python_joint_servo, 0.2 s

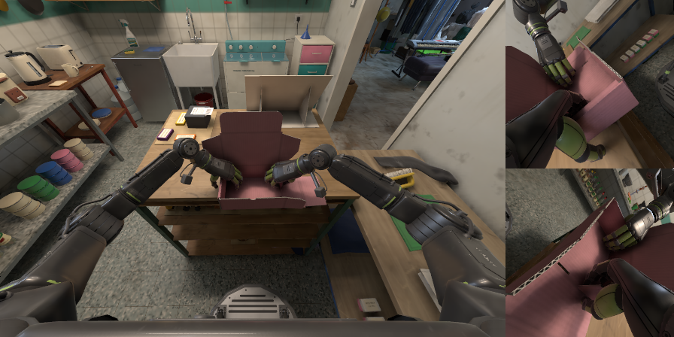R joints 51 40 -61 95 75 -59 -57, 510 -115 18, 35 -5 -94, -4 100 -7, 28, tips 15 35 124, 25 63 121, 5 93 126, -13 97 122, -27 88 109. L joints 48 31 -49 84 81 -75 -57, 495 104 18, 7 0 -100, 2 100 0, 66, tips 15 -6 124, 22 -85 125, 4 -88 125, -13 -89 121, -27 -91 109. Torso joints 446. Base. Head 0 48. Camera 99 0 563, 67 0 -74, 0 -100 0
right.servo_j([0.895, 0.690, -1.058, 1.649, 1.311, -1.025, -0.991])
right.gripper.move(0.028)
right.move_thumb(0.015, 0.035, 0.124)
right.move_index(0.025, 0.063, 0.121)
right.move_middle(0.005, 0.093, 0.126)
right.move_ring(-0.013, 0.097, 0.122)
right.move_little(-0.027, 0.088, 0.109)
left.servo_j([0.841, 0.543, -0.861, 1.470, 1.416, -1.311, -0.989])
left.gripper.move(0.066)
left.move_thumb(0.015, -0.006, 0.124)
left.move_index(0.022, -0.085, 0.125)
left.move_middle(0.004, -0.088, 0.125)
left.move_ring(-0.013, -0.089, 0.121)
left.move_little(-0.027, -0.091, 0.109)
torso.move(0.446)
base.move(0.000, 0.000, 0.000)
head.move(0.000, 0.838)

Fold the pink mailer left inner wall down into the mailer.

right.servo_j([0.903, 0.689, -1.055, 1.661, 1.305, -1.032, -0.978])
right.gripper.move(0.096)
right.move_thumb(0.015, -0.009, 0.124)
right.move_index(0.022, 0.117, 0.119)
right.move_middle(0.005, 0.113, 0.124)
right.move_ring(-0.013, 0.105, 0.122)
right.move_little(-0.027, 0.103, 0.103)
left.servo_j([0.836, 0.536, -0.882, 1.460, 1.382, -1.304, -0.985])
left.gripper.move(0.069)
left.move_index(0.022, -0.091, 0.125)
